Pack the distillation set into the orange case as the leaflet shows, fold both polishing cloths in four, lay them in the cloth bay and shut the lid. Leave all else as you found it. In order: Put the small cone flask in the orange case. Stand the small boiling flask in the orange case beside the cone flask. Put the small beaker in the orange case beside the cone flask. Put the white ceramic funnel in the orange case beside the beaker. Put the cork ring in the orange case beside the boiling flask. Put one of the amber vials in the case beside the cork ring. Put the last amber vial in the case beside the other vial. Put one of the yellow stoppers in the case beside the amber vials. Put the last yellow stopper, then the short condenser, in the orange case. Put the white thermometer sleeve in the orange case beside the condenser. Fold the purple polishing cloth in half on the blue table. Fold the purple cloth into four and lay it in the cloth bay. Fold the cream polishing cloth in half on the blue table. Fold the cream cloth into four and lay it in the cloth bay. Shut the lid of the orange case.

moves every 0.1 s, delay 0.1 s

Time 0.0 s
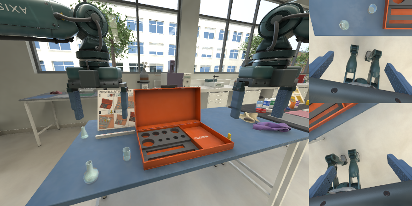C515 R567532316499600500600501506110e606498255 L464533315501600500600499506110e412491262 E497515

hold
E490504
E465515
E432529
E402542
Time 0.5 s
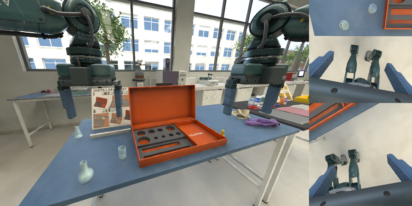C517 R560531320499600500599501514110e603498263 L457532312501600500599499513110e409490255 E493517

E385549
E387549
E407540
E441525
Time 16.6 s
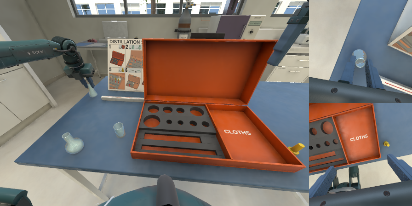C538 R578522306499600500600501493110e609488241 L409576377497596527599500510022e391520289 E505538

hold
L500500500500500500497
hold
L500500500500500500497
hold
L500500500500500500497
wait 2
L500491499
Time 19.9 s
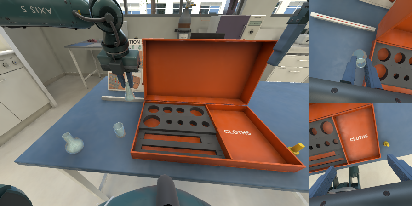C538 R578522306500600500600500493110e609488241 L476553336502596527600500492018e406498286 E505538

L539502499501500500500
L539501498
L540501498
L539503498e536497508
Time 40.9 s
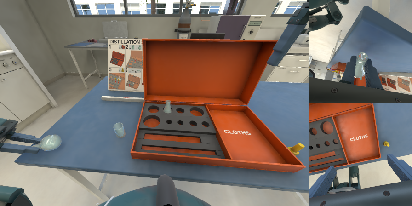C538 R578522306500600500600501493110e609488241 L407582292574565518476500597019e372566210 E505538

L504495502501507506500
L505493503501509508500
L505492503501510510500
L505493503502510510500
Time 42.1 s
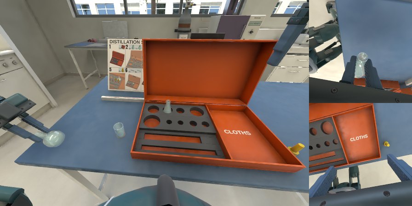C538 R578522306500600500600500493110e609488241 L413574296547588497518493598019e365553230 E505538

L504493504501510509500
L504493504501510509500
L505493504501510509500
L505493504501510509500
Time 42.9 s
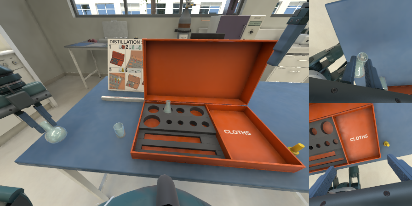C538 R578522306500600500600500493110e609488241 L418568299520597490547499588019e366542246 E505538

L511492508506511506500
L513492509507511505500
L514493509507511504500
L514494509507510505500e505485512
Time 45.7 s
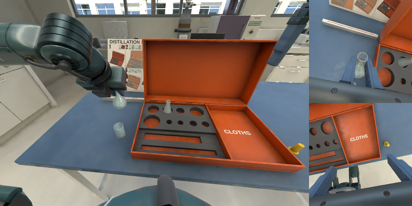C538 R578522306500600500600501493110e609488241 L469554327505579561600497495019e390513284 E505538

L527500510509511499500e512497509
L527500510509510499500
L526500510510510499500
L526501509510510499500
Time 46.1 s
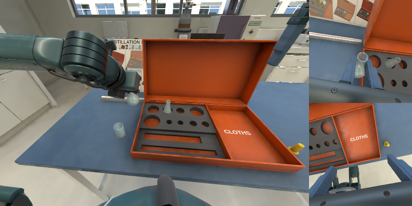C538 R578522306500600500600501493110e609488241 L480555331517570569598497480019e395513288 E505538

L525501509509510499500
L524503509509510499500
L522506508507508499500
L520510507505506499500
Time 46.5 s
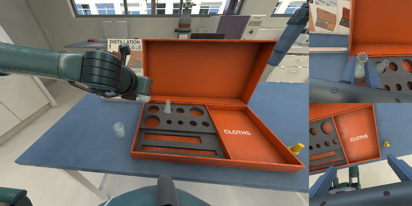C538 R578522306500600500600500493110e609488241 L491556335528560575594500465019e400514293 E505538

L518515507503503500500
L515519506
L511517505
L507513503
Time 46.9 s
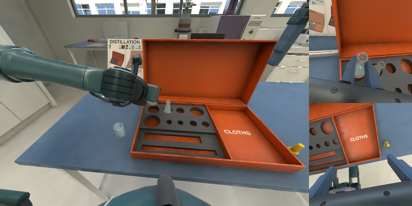C538 R578522306500600500600501493110e609488241 L498562338531558576592501462019e406518298 E505538

L503507502
hold
L500500500
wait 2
L498504499
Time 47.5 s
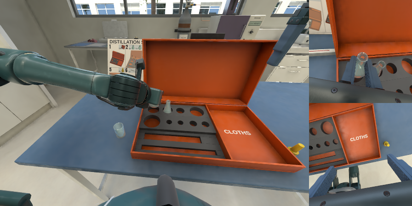C538 R578522306499600500600501493110e609488241 L499565339531558575592501462019e408519300 E505538

L497508497
L497511498
L499511499
L500509500
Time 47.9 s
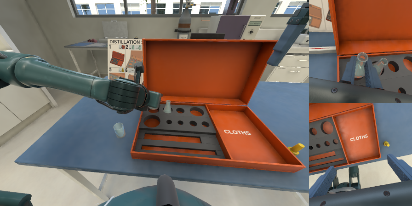C538 R578522306499600500600501493110e609488241 L498568338531558575593500462019e408521301 E505538

L500507500e502500501
L500504500
hold
hold
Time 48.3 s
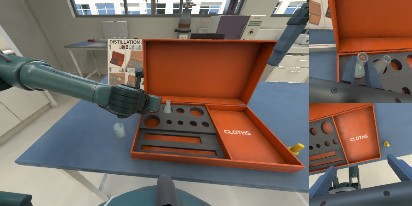C538 R578522306499600500600501493110e609488241 L498571338531558576593501462019e408522301 E505538

L500502500
L500505500
L500506500
L500505500
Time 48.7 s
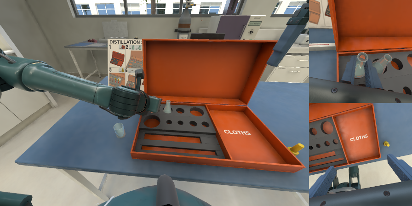C538 R578522306499600500600501493110e609488241 L498572338531558575592501462019e408523301 E505538

L500503500
hold
hold
L500500500500500500519
hold
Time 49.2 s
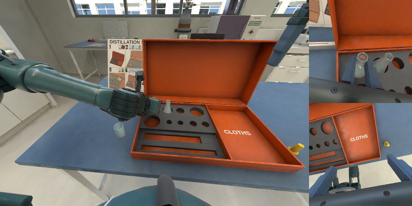C538 R578522306499600500600501493110e609488241 L498574338531558575592501462019e408523302 E505538

hold
hold
hold
hold
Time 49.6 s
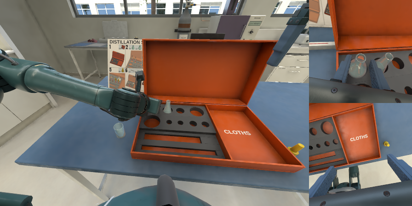C538 R578522306499600500600501493110e609488241 L498574338531558575592501462038e408523302 E505538

L498493495
L496486490
L491478484
L488476480499500500503
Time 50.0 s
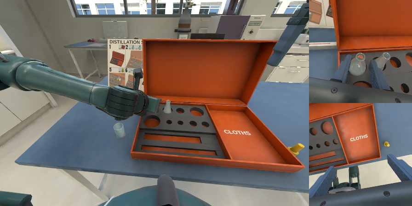C538 R578522306499600500600501493110e609488241 L497571336531558576592501462038e407522301 E505538

L486482481496498501500
L486490485491496502500
L486496488488495503500
L484498488487494504505
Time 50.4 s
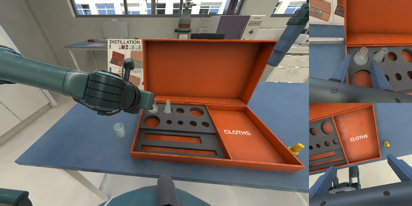C538 R578522306499600500600501493110e609488241 L491563328527565571594499465041e403516296 E505538

L483499487487494504500
L483499487486494503503
L483500487486494503500
L482500487487494504503
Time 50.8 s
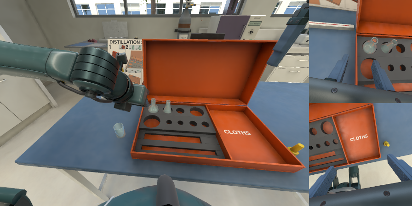C538 R578522306499600500600501493110e609488241 L484562322518579559596498474049e400514292 E505538

L483500487487494504500e495495493
L484501487486494504504e495496494
L485502487486494503500e496498495
L485503487487494503500
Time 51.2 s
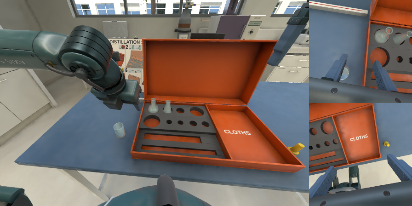C538 R578522306499600500600501493110e609488241 L477562317509590543598499483056e397512289 E505538

L481507484487494503500
L478510482487495502500
L482511484489496502500
L489509489492497501500
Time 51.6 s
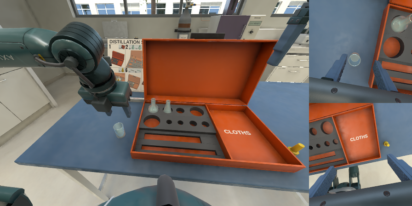C538 R578522306499600500600501493110e609488241 L469565310503596526600499491056e393514287 E505538

L495505494
hold
hold
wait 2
L500505501
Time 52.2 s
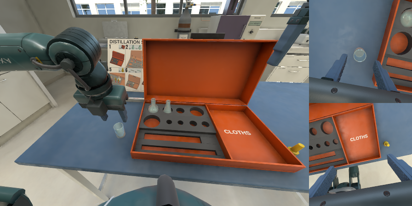C538 R578522306499600500600501493110e609488241 L467567307502598521600500492056e391516286 E505538

L500510501499500500497
L500516501
L500519501500500501495
L500521501
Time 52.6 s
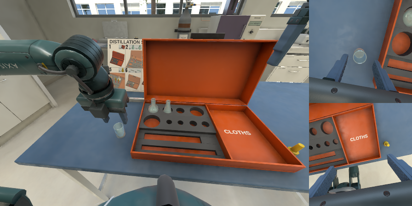C538 R578522306499600500600501493110e609488241 L467571308502598521600500492053e391517287 E505538

L500520501
L500516501
L500511500e500502501
L500506500e501499500
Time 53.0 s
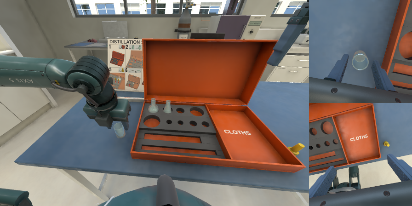C538 R578522306499600500600501493110e609488241 L467579308501598521600501492051e392521289 E505538

hold
hold
hold
L500499500499500500496
hold
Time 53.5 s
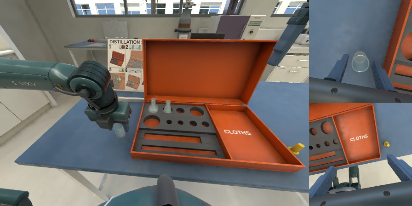C538 R578522306500600500600501493110e609488241 L467581308501598521600501492051e392521289 E505538

L500500500500500500496
L500500500500500500496
hold
L500500500500500500496
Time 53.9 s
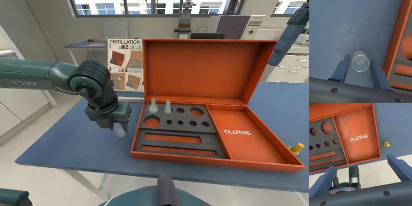C538 R578522306499600500600501493110e609488241 L467581308501598520600500492043e392521289 E505538

hold
L500500500500500500496
hold
L500500500500500500496
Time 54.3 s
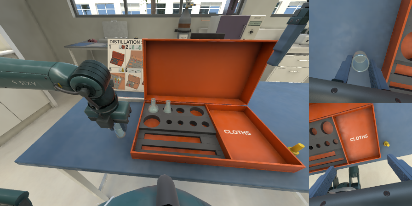C538 R578522306499600500600501493110e609488241 L467581308501598520600500492035e392521289 E505538

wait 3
L500500500500500500496
hold
hold
L500498500
L500495500
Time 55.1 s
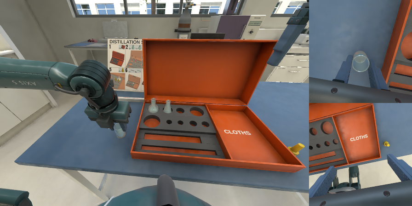C538 R578522306499600500600501493110e609488241 L467581308501598520600500492033e392521289 E505538

L500491500
L500490500
L500489500
L501488501
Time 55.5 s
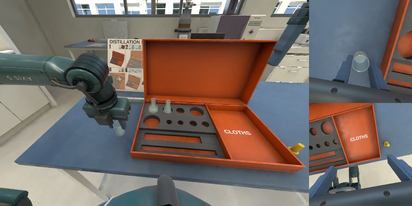C538 R578522306499600500600501493110e609488241 L467577308501598520600500492033e392519288 E505538

L503481501
L505474502
L508470503
L511470504e511483501
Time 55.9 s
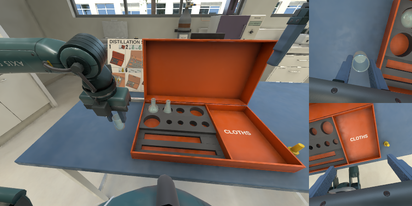C538 R578522306500600500600501493110e609488241 L468568309501598520600500492033e393516288 E505538

L518476505e518482505
L525483507
L529492509
L531497509
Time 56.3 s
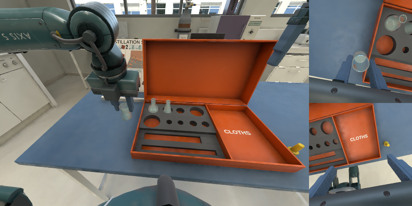C538 R578522306500600500600500493110e609488241 L477559311501598520600501492033e400510290 E505538

L532499509
L532499509
L532500509
L532500509e531494508
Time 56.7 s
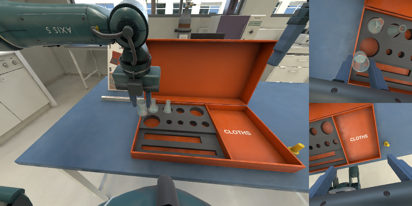C538 R578522306500600500600500493110e609488241 L490558315501598520600501492033e413507297 E505538

L532499509
L531499509
L532499509
L532499509
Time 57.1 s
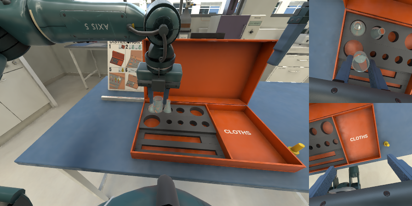C538 R578521306500600500600500493110e609488241 L504558319501598520600501492033e427505300 E505538

L532499509
L531500509
L529502512
L526504515
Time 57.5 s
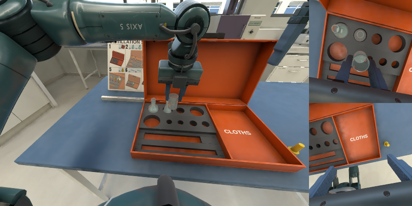C538 R578521306500600500600500493110e609488241 L517558323501598519600501492033e441506303 E505538

L521507518501500500500
L516510520
L512513519
L509516518
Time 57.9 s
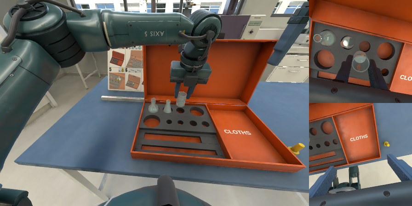C538 R578521306500600500600500493110e609488241 L526561331501598520600501492033e451509304 E505538

L506518513e507508503
L503519507e503507503
L501516503e500505502
L500512500
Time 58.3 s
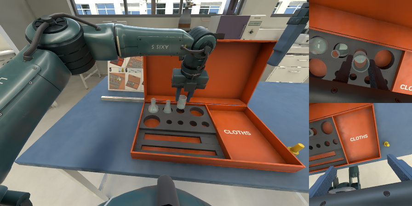C538 R578522306500600500600501493110e609488241 L528569336501598520600501492033e454513305 E505538

L500506500
hold
hold
hold
L501502500
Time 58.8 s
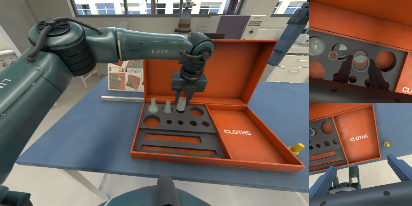C538 R578522306499600500600501493110e609488241 L528571336501598520600501492033e455514306 E505538

L501504500
L501505500
L501504500
L501504500
